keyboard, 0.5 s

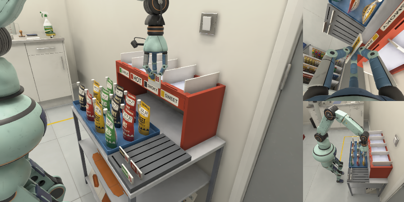R 19 237 711, 2 100 -8, 82 3 57, 0, tips 0 -10 146, 5 5 146, -5 5 146. Base. Camera 571, 1 44 90, 100 -2 0

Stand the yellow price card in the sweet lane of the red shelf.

> d69 r3 w40 z15
